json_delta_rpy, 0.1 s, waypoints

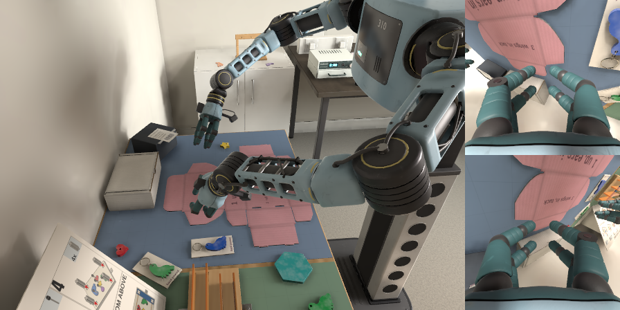R 562 -132 91, 34 63 -70, -28 77 57, 20, tips 19 -18 131, 19 18 131, -19 18 131, -19 -18 131. L 564 139 89, 38 -49 -79, 22 87 -44, 20, tips 19 18 131, 19 -18 131, -19 -18 131, -19 18 131. Base. Camera 507 770 690, -4 -81 -59, -100 6 -2

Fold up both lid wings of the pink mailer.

{"right": {"position": {"x": 1.4, "y": -0.5, "z": -6.6}, "rotation": {"roll": -0.1, "pitch": 0.4, "yaw": -0.8}, "thumb": {"thumb_x": 0.0, "thumb_y": -0.7, "thumb_z": 0.3}, "index": {"index_x": 0.0, "index_y": 0.2, "index_z": 0.1}, "middle": {"middle_x": 0.0, "middle_y": 0.2, "middle_z": 0.1}, "ring": {"ring_x": 0.0, "ring_y": -0.2, "ring_z": 0.1}}, "left": {"position": {"x": 1.4, "y": 0.5, "z": -6.3}, "rotation": {"roll": 0.1, "pitch": -0.7, "yaw": 0.2}, "index": {"index_x": 0.0, "index_y": -0.2, "index_z": 0.1}, "middle": {"middle_x": 0.0, "middle_y": -0.2, "middle_z": 0.1}, "ring": {"ring_x": 0.0, "ring_y": 0.1, "ring_z": 0.0}}, "base": {"forward": 0.0, "left": -0.4, "turn_left": 0.0}}
